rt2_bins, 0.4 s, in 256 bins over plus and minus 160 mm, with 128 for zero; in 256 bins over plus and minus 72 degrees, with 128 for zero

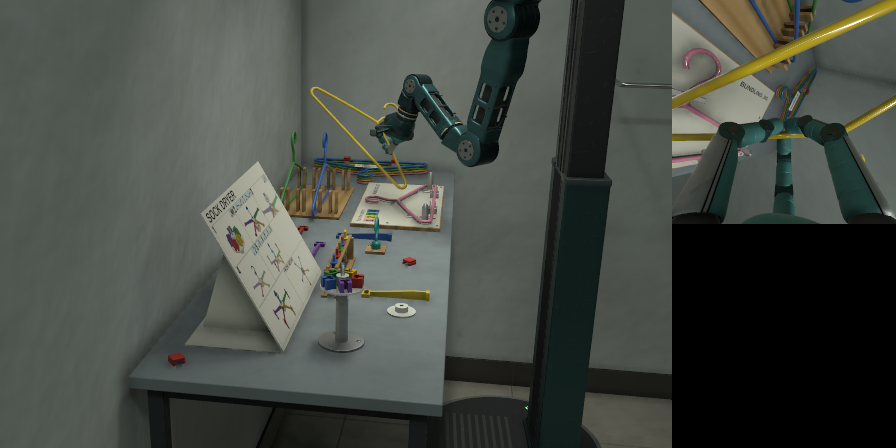R 391 -333 1032, 38 -72 -58, -3 -63 77, 8, tips 0 -10 150, 9 5 150, -15 8 153. Base. Camera 278 2037 1528, 10 -95 -30, -99 -11 1

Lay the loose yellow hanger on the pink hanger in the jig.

0 117 112 119 113 160 172 255 128 128 128 128 128 128 128 128 128 128 128 128
